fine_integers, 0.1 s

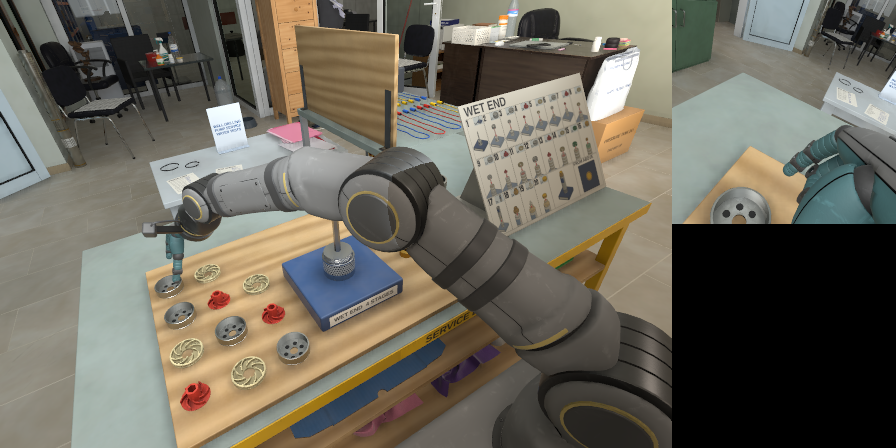R 633 337 850, 0 42 -91, 100 1 0, 48, tips 12 -2 105, 13 80 105, 5 37 62. Base. Camera 7 295 1273, 74 -37 -56, -49 -87 -7
63287,33750,84977,-19707,-19888,-4358,4788,1250,-188,10466,1269,8042,10540,496,3677,6202,0,0,0

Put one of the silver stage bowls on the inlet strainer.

63596,34706,82804,-19702,-19886,-4365,4401,1250,-88,10466,1269,7842,10540,496,3677,6302,4,7,-2
